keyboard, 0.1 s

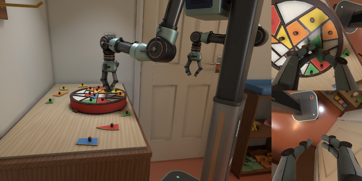R 389 222 1174, 0 100 0, -73 0 69, 25, tips 0 -22 146, 12 21 146, -12 21 146. L -135 270 944, 0 100 0, 86 0 -52, 3, tips 0 10 145, 12 -11 147, -12 -8 145. Base. Camera 382, 1 29 96, 100 -3 0

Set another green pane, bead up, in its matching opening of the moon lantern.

R> x1 L> f1 w2 x3 index 0 1 -1 middle 0 1 0
